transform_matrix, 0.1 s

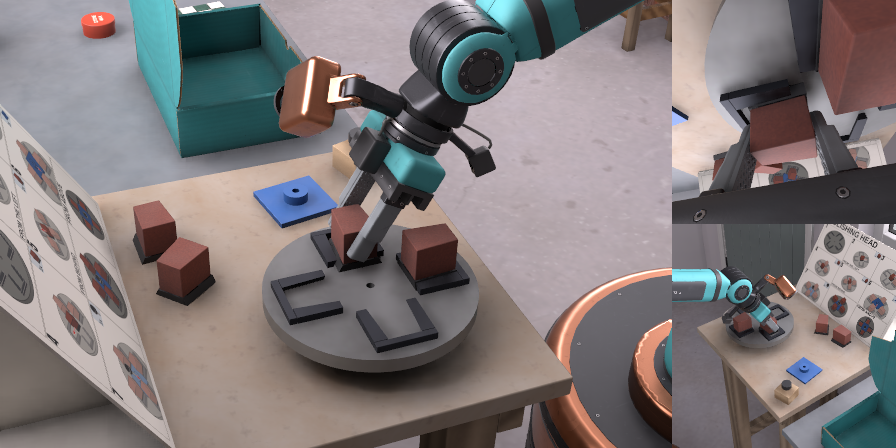R 618 -165 75, 49 -14 -86, 27 96 0, 48. Camera 1159 538 725, -48 -65 -58, -81 59 1
matrix: -0.830 0.274 0.486 0.618 0.236 0.962 -0.138 -0.165 -0.505 0.000 -0.863 0.075; gripper: 0.048

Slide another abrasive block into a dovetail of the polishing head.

matrix: -0.830 0.274 0.486 0.614 0.235 0.962 -0.140 -0.177 -0.505 -0.002 -0.863 0.075; gripper: 0.038
